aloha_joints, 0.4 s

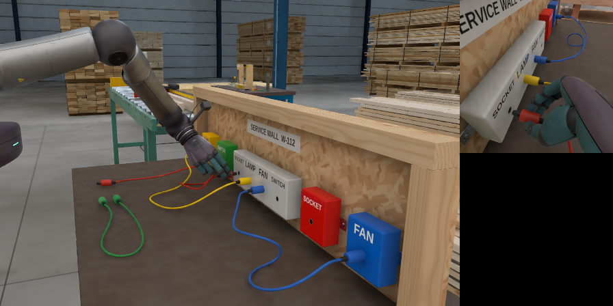R joints -16 77 46 71 74 -79 -4, 640 298 80, 55 17 -82, 29 -96 0, 13, tips 15 32 124, 24 59 126, 6 61 125, -10 43 56, -22 42 51. Torso joints 767. Base. Camera 602 -848 412, 5 97 -23, 100 -5 0
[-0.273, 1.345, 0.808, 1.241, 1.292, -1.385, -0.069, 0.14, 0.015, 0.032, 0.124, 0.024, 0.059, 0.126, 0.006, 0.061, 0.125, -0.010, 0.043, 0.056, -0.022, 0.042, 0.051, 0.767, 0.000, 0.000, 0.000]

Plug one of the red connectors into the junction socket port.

[-0.280, 1.353, 0.803, 1.207, 1.288, -1.379, -0.089, 0.00, 0.017, 0.053, 0.117, 0.022, 0.048, 0.122, 0.006, 0.051, 0.120, -0.011, 0.043, 0.055, -0.021, 0.041, 0.052, 0.767, 0.000, 0.000, 0.000]
